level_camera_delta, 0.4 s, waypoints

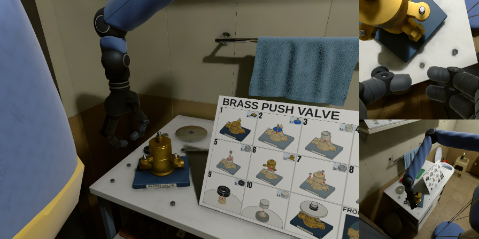R -185 378 666, 0 100 -1, -78 0 -63, 21, tips 0 -22 158, 15 21 160, -15 21 160. Camera 1276, -2 42 91, 100 4 0

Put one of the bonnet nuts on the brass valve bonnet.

R483570504500445501501t500500500i500500500m500500500
